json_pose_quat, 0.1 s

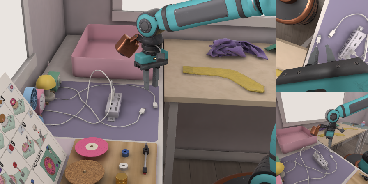R 361 -372 85, -1 4 -100, 97 24 0, 25. Base. Camera 811 813 727, -28 -84 -47, -95 31 2
{"arm": {"position": [0.361, -0.372, 0.085], "rotation": [0.014, -0.617, -0.787, -0.014], "gripper": 0.025}, "base": [0.000, 0.000, 0.000]}

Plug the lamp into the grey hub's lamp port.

{"arm": {"position": [0.354, -0.369, 0.078], "rotation": [0.069, -0.677, -0.730, -0.065]}}
